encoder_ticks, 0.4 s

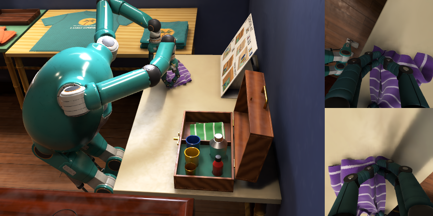R joints 129 -4 -70 56 -92 93 58, 402 256 816, 0 0 -100, -87 -49 0, 0, tips 0 -7 144, 12 4 144, -12 1 145. L joints 99 135 -81 134 -76 70 51, 305 447 817, 0 1 -100, 88 47 1, 0, tips 0 7 145, 12 -3 146, -12 -5 146. Torso joints 325. Base. Camera 640 -1384 1825, -14 81 -57, 99 13 -6
3516,2000,1247,2686,1004,3110,2713,0,0,-7,144,12,4,144,-12,1,145,3169,3581,1132,3576,1182,2844,2625,0,0,7,145,12,-3,146,-12,-5,146,325,0,0,2048

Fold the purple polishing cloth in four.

3573,2004,1281,2645,1032,3151,2702,0,0,13,132,12,-9,137,-12,-16,137,3189,3575,1214,3535,1246,2932,2602,0,0,-17,130,12,13,137,-12,14,136,325,0,0,2048
